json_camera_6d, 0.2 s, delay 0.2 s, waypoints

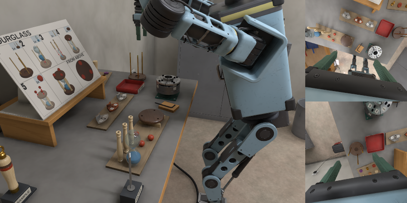R -59 -365 1307, 1 88 47, -29 45 -84, 95. L -16 -305 910, -1 88 47, 20 -46 87, 110. Base. Camera 559, 1 -88 -47
{"right": {"position": [-0.059, -0.365, 1.307], "rotation": [0.957, 0.132, -0.260, -0.291, 0.449, -0.845], "gripper": 0.095}, "left": {"position": [-0.016, -0.305, 0.910], "rotation": [-0.980, -0.100, 0.171, 0.198, -0.460, 0.866], "gripper": 0.110}, "base": [0.000, 0.000, 0.000]}

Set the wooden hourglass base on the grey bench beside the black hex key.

{"right": {"position": [-0.068, -0.320, 1.336], "rotation": [0.951, 0.148, -0.272, -0.310, 0.445, -0.840], "gripper": 0.095}, "left": {"position": [-0.015, -0.306, 0.909], "rotation": [-0.980, -0.098, 0.171, 0.197, -0.459, 0.866], "gripper": 0.110}, "base": [0.000, 0.000, 0.000]}
